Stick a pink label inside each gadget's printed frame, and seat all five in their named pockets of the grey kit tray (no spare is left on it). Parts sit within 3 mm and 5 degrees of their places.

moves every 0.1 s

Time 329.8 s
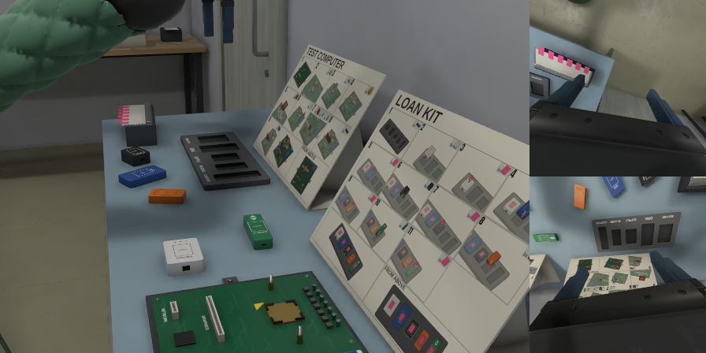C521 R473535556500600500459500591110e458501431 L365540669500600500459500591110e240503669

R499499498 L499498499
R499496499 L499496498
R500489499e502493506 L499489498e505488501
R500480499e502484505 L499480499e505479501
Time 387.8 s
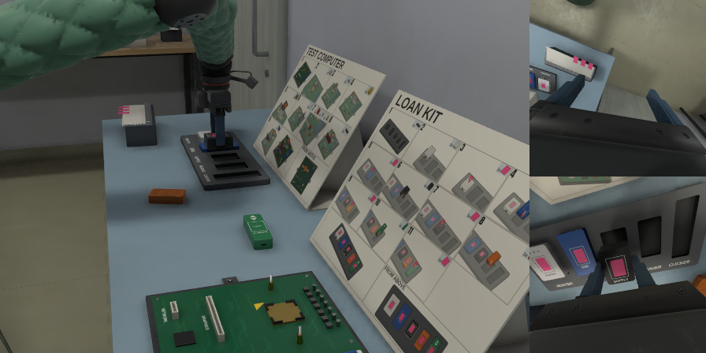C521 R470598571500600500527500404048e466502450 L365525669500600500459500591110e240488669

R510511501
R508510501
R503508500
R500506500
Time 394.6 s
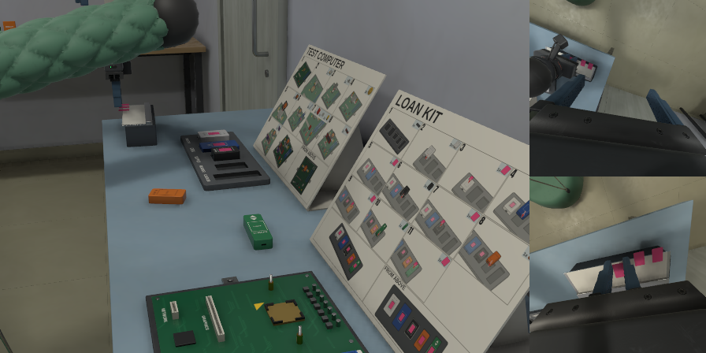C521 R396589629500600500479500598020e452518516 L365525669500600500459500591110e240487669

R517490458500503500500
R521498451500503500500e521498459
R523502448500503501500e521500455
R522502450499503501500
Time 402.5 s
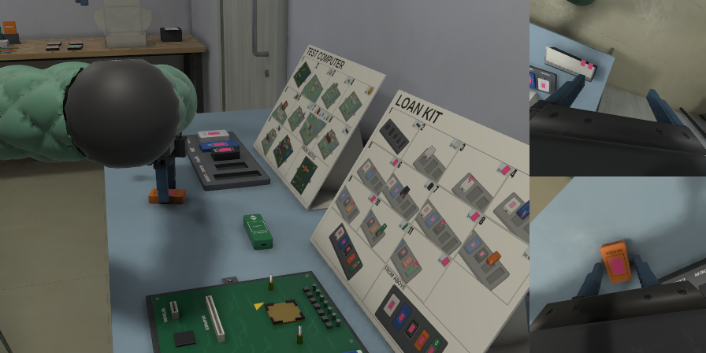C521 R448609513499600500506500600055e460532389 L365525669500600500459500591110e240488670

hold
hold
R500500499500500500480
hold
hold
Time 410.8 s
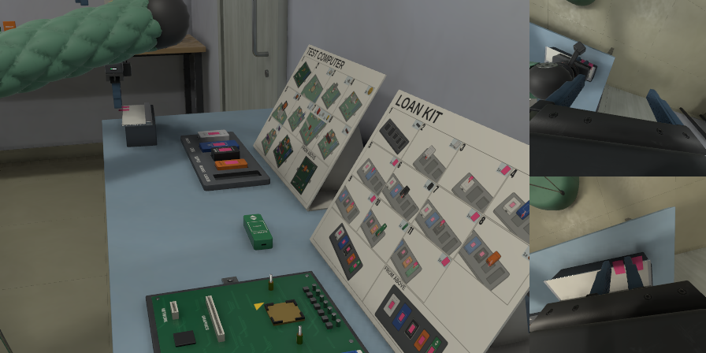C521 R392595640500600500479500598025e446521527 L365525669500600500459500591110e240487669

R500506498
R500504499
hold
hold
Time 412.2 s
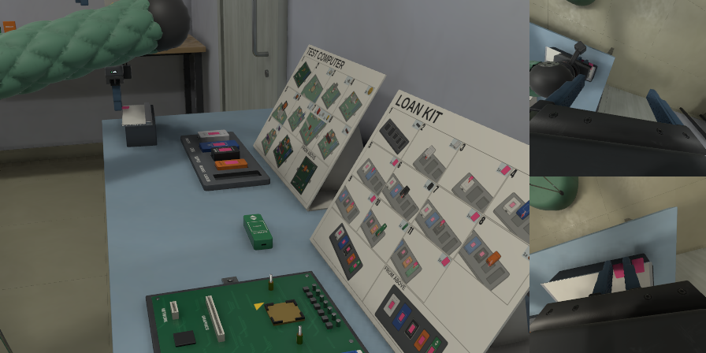C521 R392595640500600500479500598020e446522527 L365525669500600500459500591110e240487669

R506478489500506500500
R512477478500514500500
R519484465500525500500
R527492455500534500500e520486461
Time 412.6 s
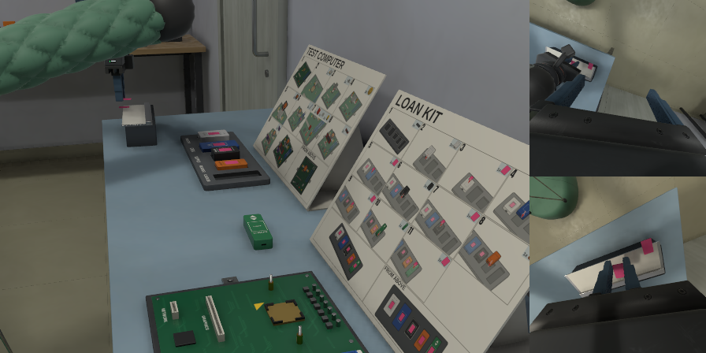C521 R397587632500600500500500600020e450515517 L365525669500600500459500591110e240487669

R530499451500538500500e521489457
R529501451500539500500e519490457
R529502451500540501500e517491456
R530501450499540501500
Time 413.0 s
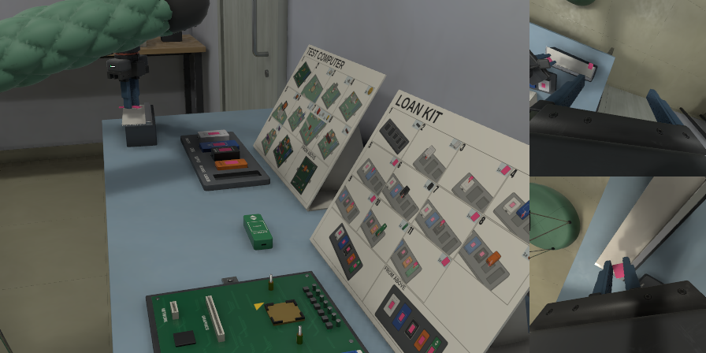C521 R410588611500600501554499584020e459509496 L365525669500600500459500591110e240487669

R530501451499539500500
R529501451500539500500
R529501451500539500500e509491453
R529500451499539500500
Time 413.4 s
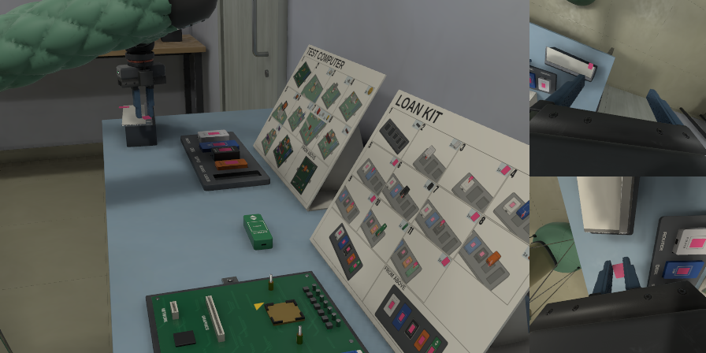C521 R423589591500600501592500540020e464504474 L365525669500600500459500591110e240488669

R530500450499540500500
R530501451500540500500
R529502451500539500500e502496453
R530501451500539500500e499494453
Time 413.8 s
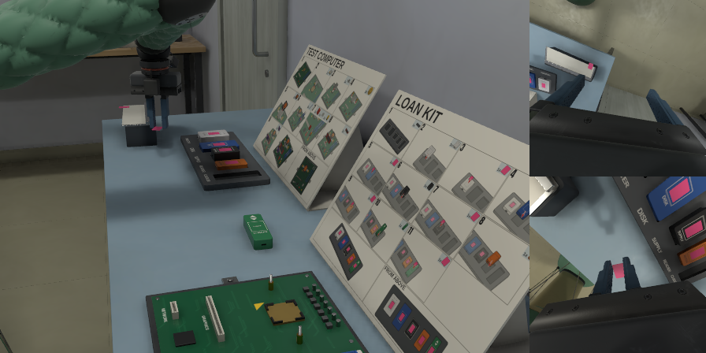C521 R436590570500600501598500483020e466501451 L365525669500600500459500591110e240488669

R530501450499540500500e498496452
R529501451499539500500e496498454
R529501451500539500500e494499454
R530501451500539500500e493500454
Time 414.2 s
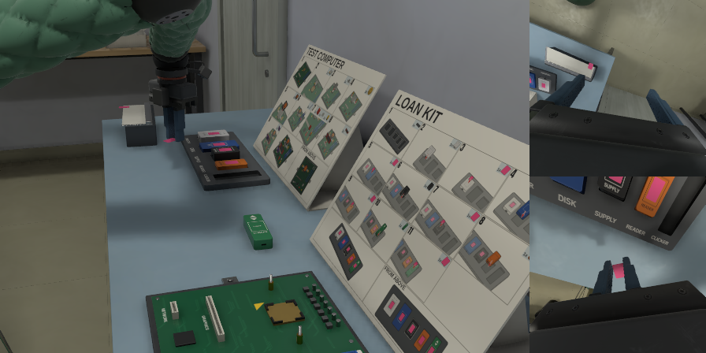C521 R449591549500600501572501430020e463499428 L365525669500600500459500591110e240488669

R530501450499539500500e492502455
R529502451499539500500e491503457
R529502452500539500500e489504458
R530501451500539500500e488506458
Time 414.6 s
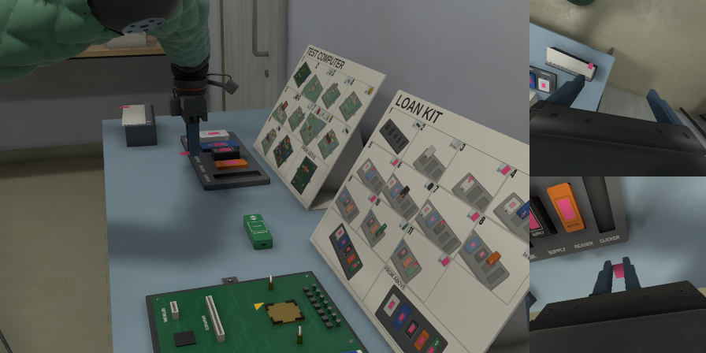C521 R462592528500600501522501402020e458499407 L365525669500600500459500591110e240488670

R530501450499540500500e487507459
R530501450499540500500e487511460
R530501451500539500500e489525458
R530502450500539500500e488526459
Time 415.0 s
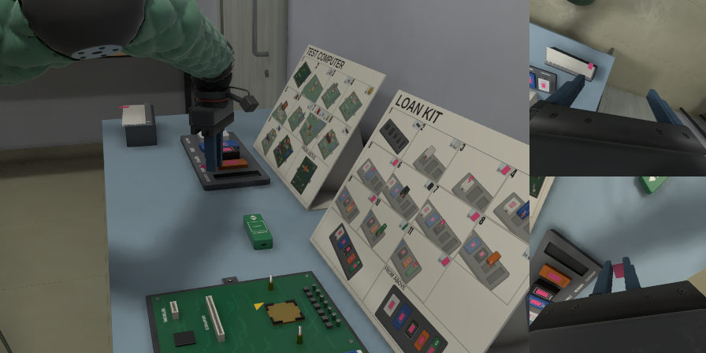C521 R475593508499600501464501407020e452505387 L365525669500600500459500591110e240488670

R530503450499540500500e486519464
R528501452499539500500e487525467
R528501453499538500500e487527468
R527501455500535499500e486518473
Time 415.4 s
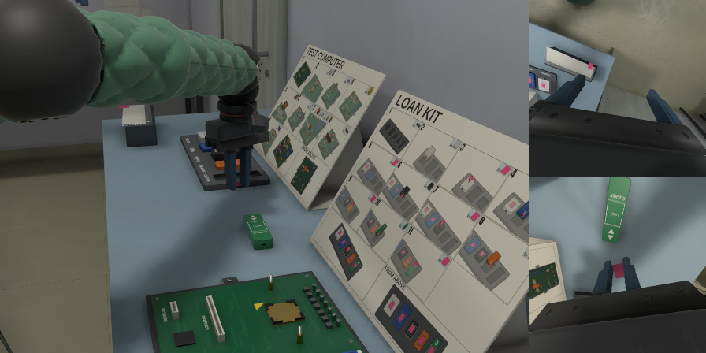C521 R487594487499600500418500443020e445516370 L365525669500600500459500591110e240489670

R522501463500529499500e489509482
R516500471500523500500
R511499482499515500500
R506499490499508500500
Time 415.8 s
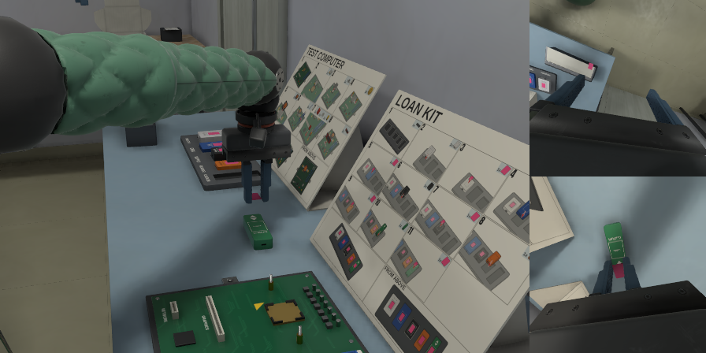C521 R495595474500600501403500474020e440519362 L365525668500600500459500591110e240488670

R502499496500503500500
R500499498
hold
hold
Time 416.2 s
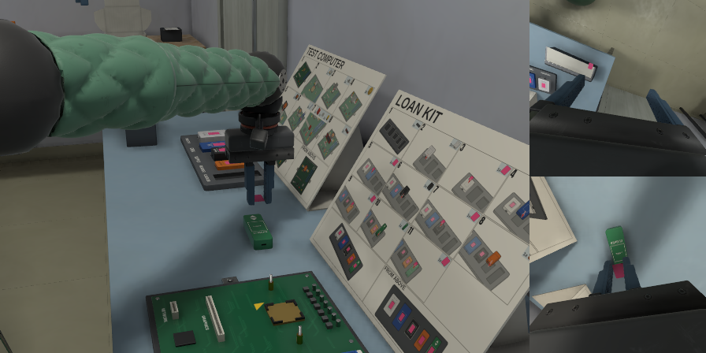C521 R496595473500600500403500477020e439520362 L365525668500600500459500591110e240488670

hold
hold
R499499500
R499499501
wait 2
R499499499
hold
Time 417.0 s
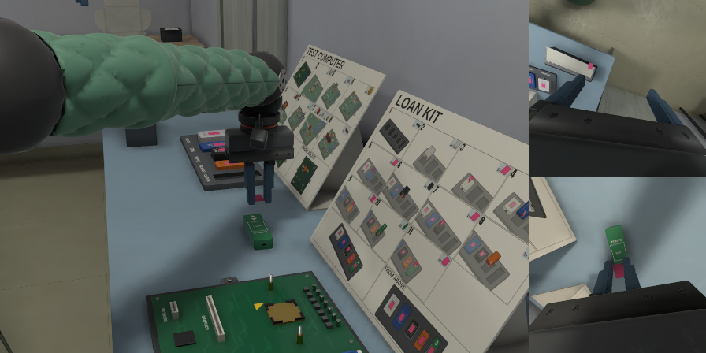C521 R496595474499600500403500477020e440520362 L365525669500600500459500591110e240488670

R499503497
R499511492500501499500
R500516490e501516497
R500518490e501519496
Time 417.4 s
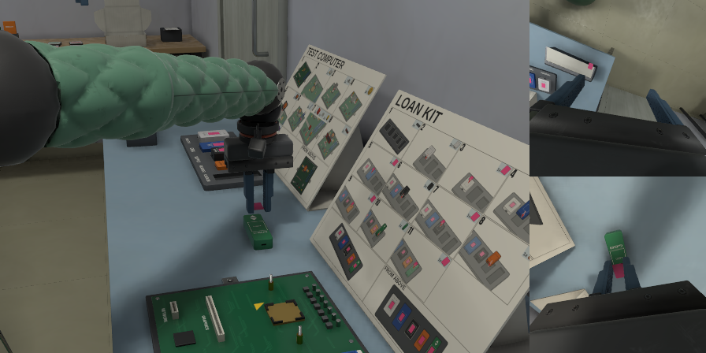C521 R496599471500600500403500478020e439523360 L365525669500600500459500591110e240488670

R500517493
R499513496
R499509499
R499505500
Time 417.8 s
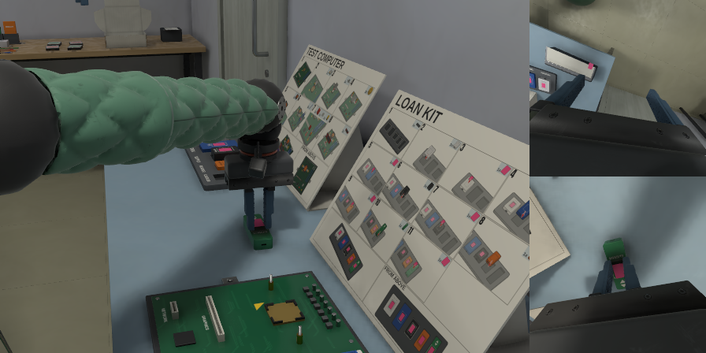C521 R496606470500600500403500478020e439527359 L365525668500600500459500591110e240488670

R499502500
hold
hold
R500499499500500500510
R500499499500500500507
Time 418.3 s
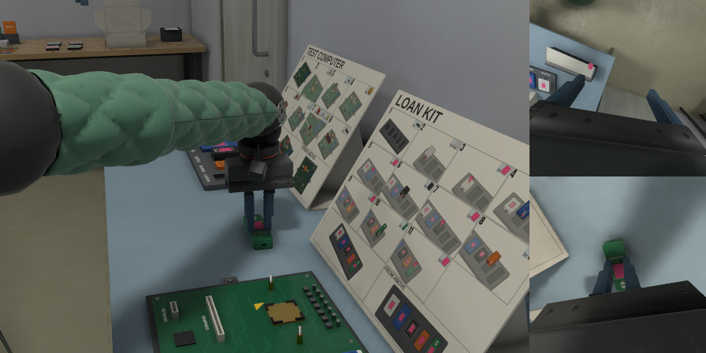C521 R496607470500600500403500478020e439527359 L365525668500600500459500591110e240488670

hold
hold
R499498500
R498497501
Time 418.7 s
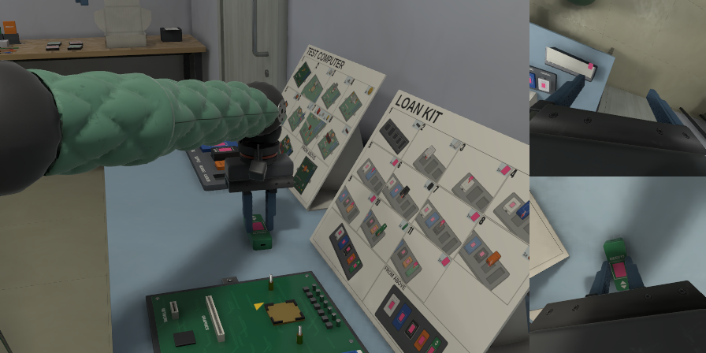C521 R496606470500600500403500478027e439527359 L365525669500600500459500591110e240488670

R498496504
R498496507
R497497509
R497498506
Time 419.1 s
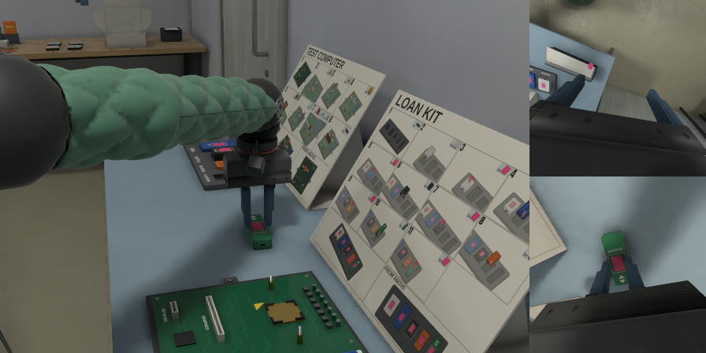C521 R495606473500600500403500478027e440526361 L365525669500600500459500591110e240488670

R499499502
hold
hold
R499499499500500500480
hold
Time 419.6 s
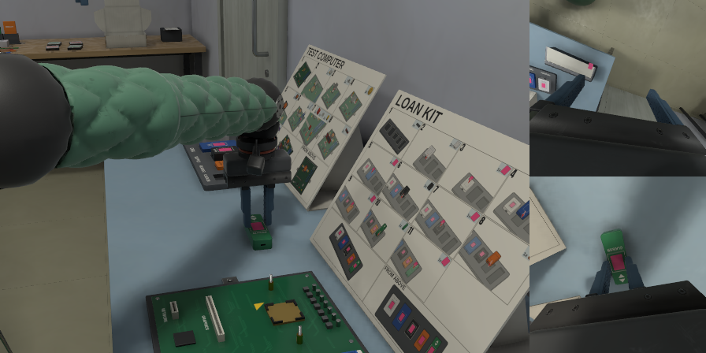C521 R495606473500600500402500478027e441526361 L365525668500600500459500591110e240488670

hold
hold
hold
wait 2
R499502500
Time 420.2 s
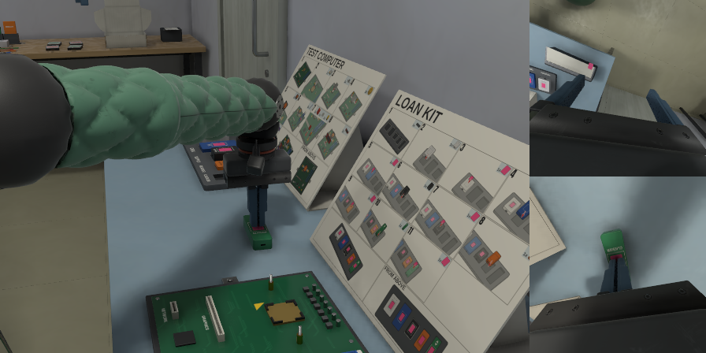C521 R495606473500600500403500478003e441526361 L365525669500600500459500591110e240488670

R499505500
R499504499
hold
R500499499
R500496499
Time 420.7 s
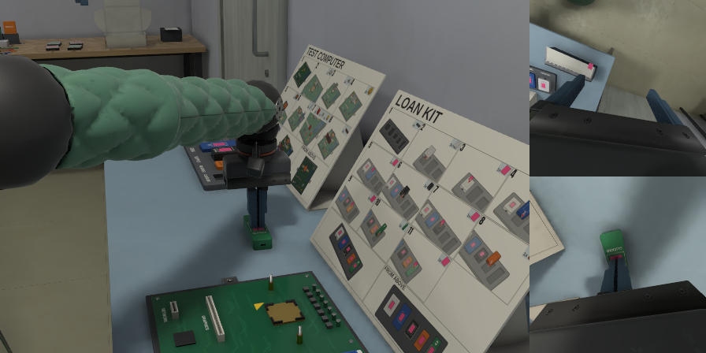C521 R495607473500600500403500478003e441527361 L365525669500600500459500591110e240488670

R499495499
hold
hold
hold
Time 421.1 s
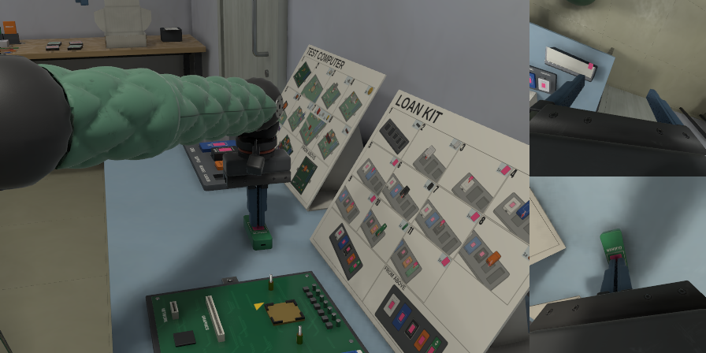C521 R495606473500600500403500478003e441526361 L365525668500600500459500591110e240488670

R500499500500500500540
R500499500500500500540
R499499499500500500540
R499499499500500500535
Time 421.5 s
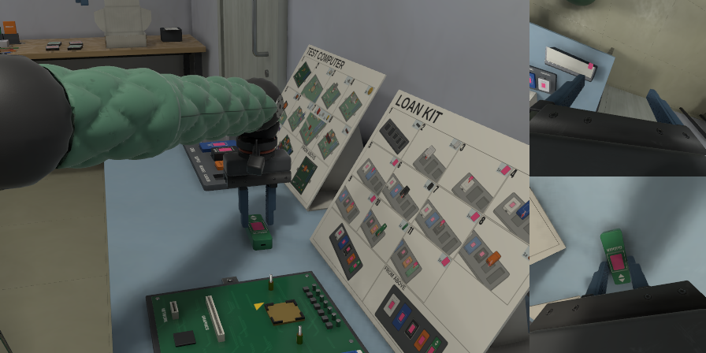C521 R495606473500600500403500478045e441526361 L365525669500600500459500591110e240488670

hold
hold
hold
R499502499
R499506499
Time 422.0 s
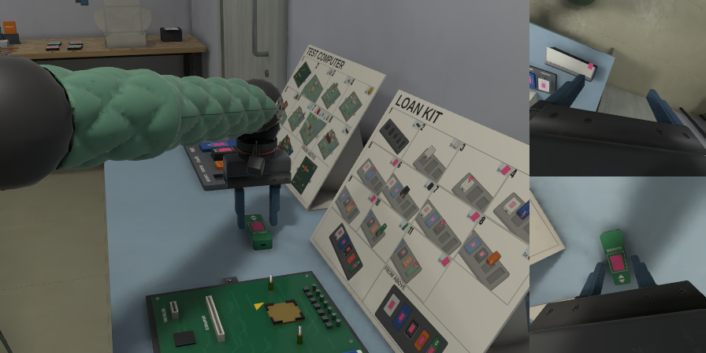C521 R495607473500600500403500478048e441527361 L365525669500600500459500591110e240488670

R499507499
R500505500
R500502500
hold
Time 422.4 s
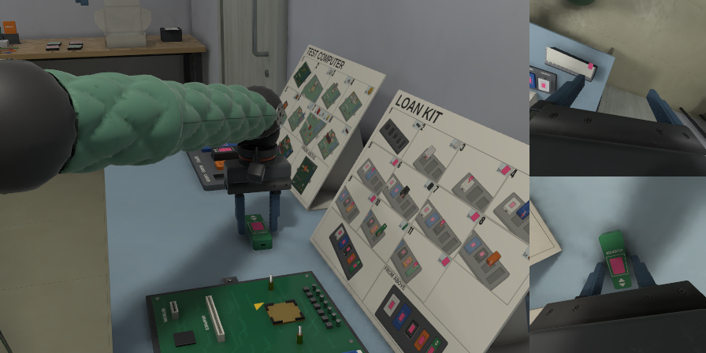C521 R495609473500600500403500478048e441527362 L365525669500600500459500591110e240488670

R499499499
hold
R499499499500500500480
hold
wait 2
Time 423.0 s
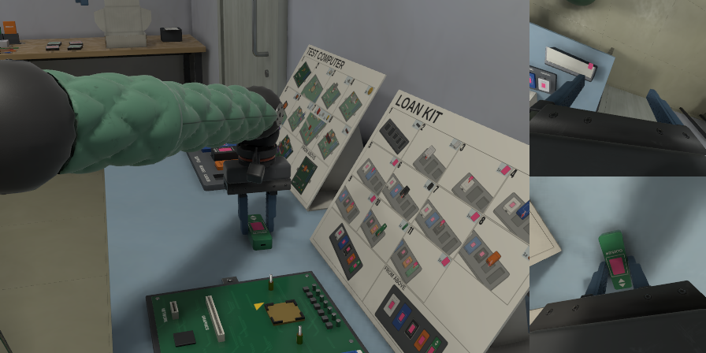C521 R495609473500600500403500478034e441528361 L365525669500600500459500591110e240488670

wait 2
R500497500500500500492
R500489500e502493504
R499480500500499500500
R498473503500493500500
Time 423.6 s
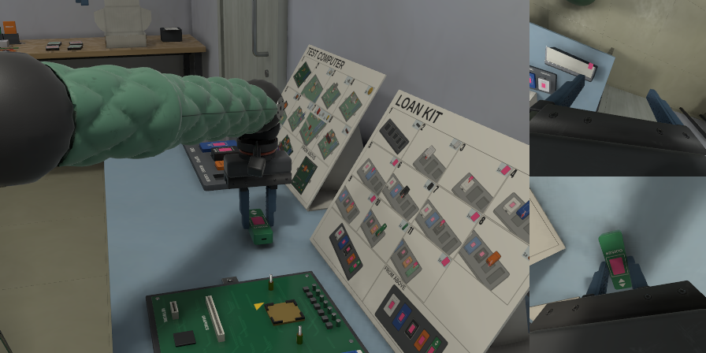C521 R495605473500600500403500477033e441525361 L366525669500600500459500591110e240488670

R498472507500485500500
R498476513500473500500
R497484516500463500500e510491515
R497488519500458500500e512491518
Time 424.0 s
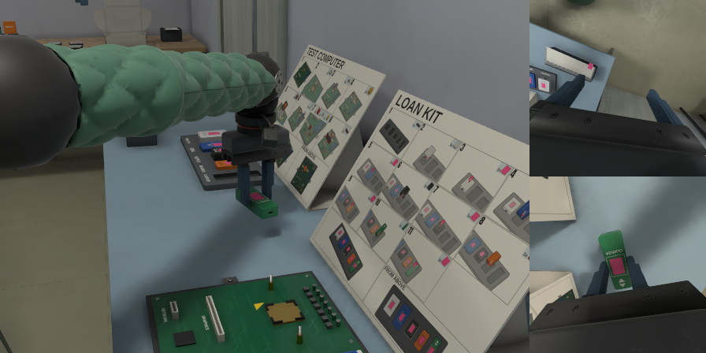C521 R494596478500600500418500443033e442522364 L365525669500600500459500591110e240488670

R497489520500458500500e512493517
R497490520500458500500e512495517
R497492520500458500500e513495520
R496493521500456500500e513496520
